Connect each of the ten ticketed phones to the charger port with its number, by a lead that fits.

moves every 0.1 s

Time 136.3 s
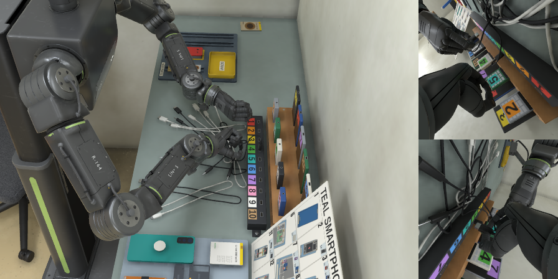C544 R527755501588547496504499600003t516529590i515550592m506538553r491536547l481536542e452720417 L536748534598514513487499599000t514467590i516458591m506463557r491465551l482466546e459715614

R538505506499500488500
R531505504
R519503502
hold
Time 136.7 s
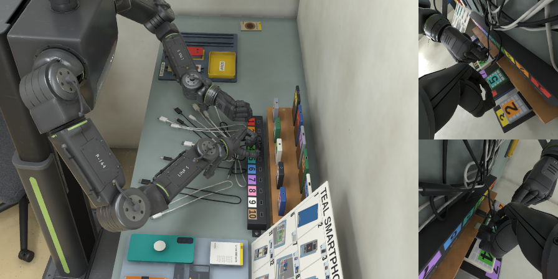C544 R540756503594535496504500600003t515529590i515550592m506538553r491536547l481536542e455724424 L536748534598514513487499599000t514467590i516458591m506463557r491465551l482466546e459715614

R502500499t501514493i503486492
Rt500509496i502491495m500500499
Rt500508497
Ri502491496
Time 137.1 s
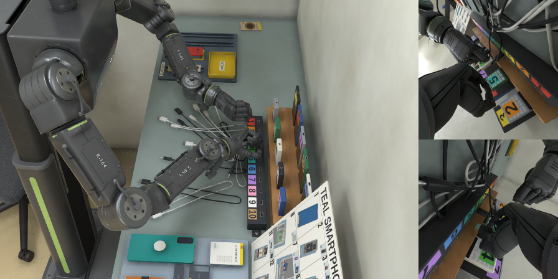C544 R541757503594535496504500600003t515528590i515550592m506538552r491536547l481536542e455724424 L536748534598514513487499599000t514467590i516458591m506463557r491465551l482466546e459715614

hold
hold
hold
hold
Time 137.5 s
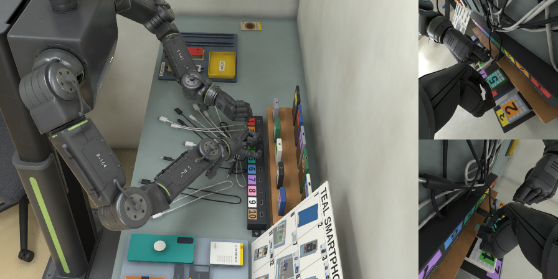C544 R541757503594535496504500600003t514528590i516550592m506538552r491536547l481536542e455724424 L536748534598514513487499599000t514467590i516458591m506463557r491465551l482466546e459715614

hold
hold
R500500500501500501500
R500501500502500503500m500500501
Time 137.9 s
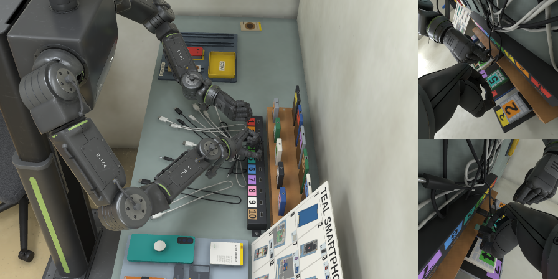C544 R541757503594535496504500600003t514528590i516550592m506538552r491536547l481536542e455724424 L536748534598514513487499599000t514467590i516458591m506463557r491465551l482466546e459715614

R501502500504500505500t501507497i500492496
R501502500505501507500
R501503499505501507500i500493496
R501503499504501506500t501507497
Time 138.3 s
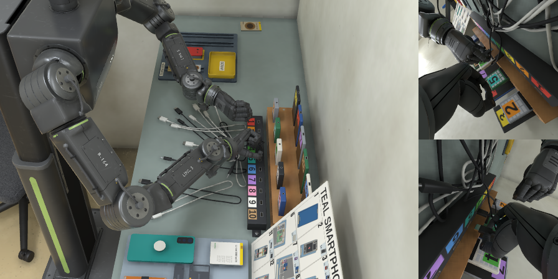C544 R542758503591540497505496600004t514528590i515550592m506538553r491536547l481536542e457722424 L536748534598514513487499599000t514467590i516458591m506463557r491465551l482466546e459715614

R500505499503500504500t501506497i501493497
R500505500
R499504500
R499502500
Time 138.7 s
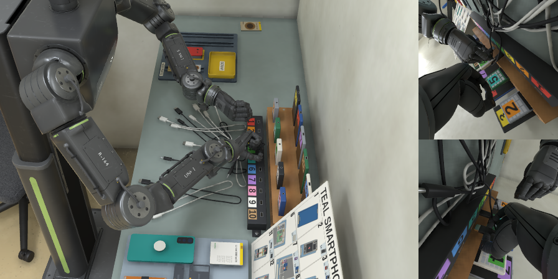C544 R542760503589545498505493600004t514528590i515550592m506538553r491536547l481536542e457722424 L536748534598514513487499599000t514467590i516458591m506463557r491465551l482466546e459715614

hold
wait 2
R499500499500501500500
R499501499500502500500
hold
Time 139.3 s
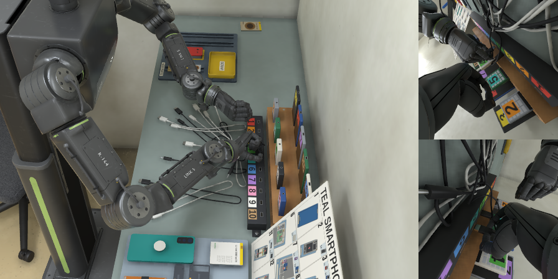C544 R542760503589545498506493600004t514528590i515550592m506538553r491536547l481536542e457723425 L536748534598514513487499599000t514467590i516458591m506463557r491465551l482466546e459715614

R499502499
R499502499
R499502500
R499502500t501506498i501494497
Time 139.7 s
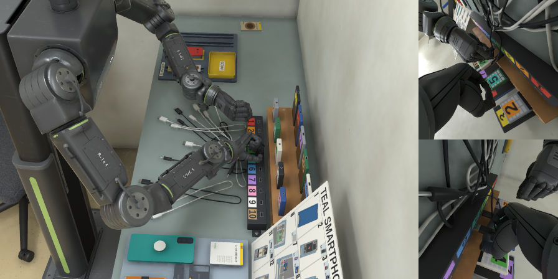C544 R542761503589545497507493600004t514528590i515550592m506538553r491536547l481536542e456723425 L536748534598514513487499599000t514467590i516458591m506463557r491465551l482466546e459715614

R499502500
hold
Ri501493496
Rt502508497i502492496
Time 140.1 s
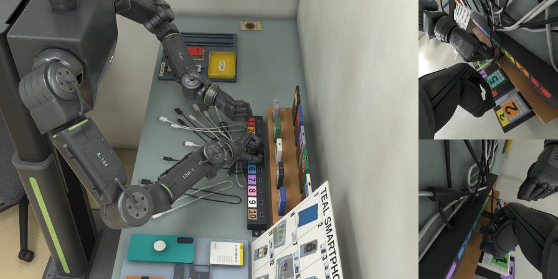C544 R542761503589545497507493600004t513528590i515550592m506538553r491536547l481536542e456724425 L536748534598514513487499599000t514467590i516458591m506463557r491465551l482466546e459715614

Rt502509496i502491495
Rt502510496i502490495
Rt503511495i502489494
R499501499500499499500t503512494i502488493
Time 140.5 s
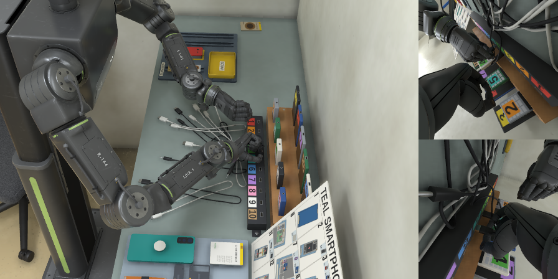C544 R542761503589545497507493600004t513528590i516550592m506538553r491536547l481536542e456724425 L536748534598514513487499599000t514467590i516458591m506463557r491465551l482466546e459715614

R499501498500497499500
R499501498500499500500 Lt501497499i501503499
R500501498500504500500
R500501499500506500500 Lt501498499i501502499
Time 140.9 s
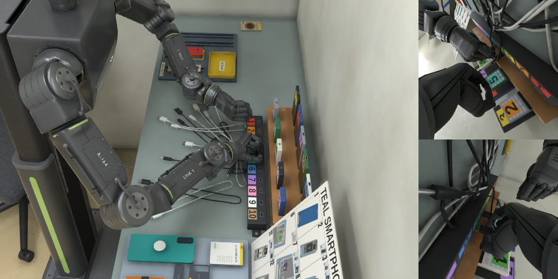C544 R542761503589545497506493600003t514528590i517550592m506538553r491536547l481536542e456724425 L536748534598514513487499599000t514467590i517458591m506463557r491465551l482466546e459715614

R499501499500502500500 Li500502499
R499501499500499500500
hold
R499501498
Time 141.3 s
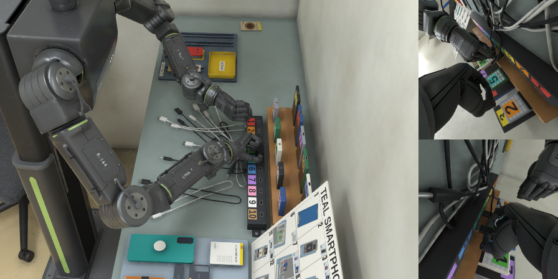C544 R542761503589545496508493599003t514528590i517550592m506538553r491536547l481536542e455724426 L536748534598514513487499599000t515467590i517458591m506463557r491465551l482466546e459715614

hold
hold
Rt503515492i501485491l501499501
R499501498t504523485i502478484m500500501r500500501
